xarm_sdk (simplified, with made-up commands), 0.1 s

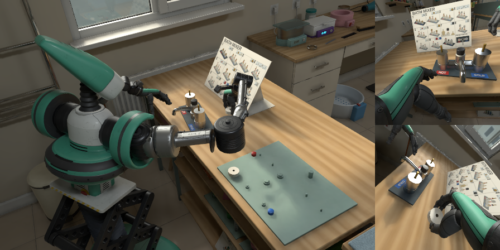R 572 -311 129, -2 0 -100, 69 73 -1, 35, tips 15 21 124, 24 71 125, 6 71 125, -10 42 56, -22 41 51. L 529 54 73, -6 -46 -89, -97 23 -5, 96, tips 15 12 123, 21 -106 124, 4 -106 125, -13 -107 122, -28 -104 102. Base. Camera -527 -834 927, 67 47 -58, 51 -85 -10
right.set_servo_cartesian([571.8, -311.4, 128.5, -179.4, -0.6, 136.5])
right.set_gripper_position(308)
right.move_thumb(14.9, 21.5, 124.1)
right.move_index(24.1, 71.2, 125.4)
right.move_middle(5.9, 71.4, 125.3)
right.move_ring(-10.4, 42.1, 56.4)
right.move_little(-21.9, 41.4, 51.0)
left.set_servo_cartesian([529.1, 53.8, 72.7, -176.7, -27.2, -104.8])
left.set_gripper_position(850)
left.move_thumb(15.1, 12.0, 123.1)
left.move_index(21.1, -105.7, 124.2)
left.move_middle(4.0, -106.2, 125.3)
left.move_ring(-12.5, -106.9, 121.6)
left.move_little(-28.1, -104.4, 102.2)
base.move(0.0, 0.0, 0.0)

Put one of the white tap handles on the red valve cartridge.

right.set_servo_cartesian([589.2, -256.2, 143.1, -179.9, -0.6, 140.5])
right.set_gripper_position(177)
right.move_thumb(16.5, 38.2, 120.4)
right.move_index(22.9, 62.0, 123.5)
right.move_middle(5.5, 62.9, 122.1)
right.move_ring(-10.7, 42.3, 56.3)
right.move_little(-21.1, 40.6, 51.5)
left.set_servo_cartesian([529.1, 54.0, 73.1, -176.6, -27.2, -104.8])
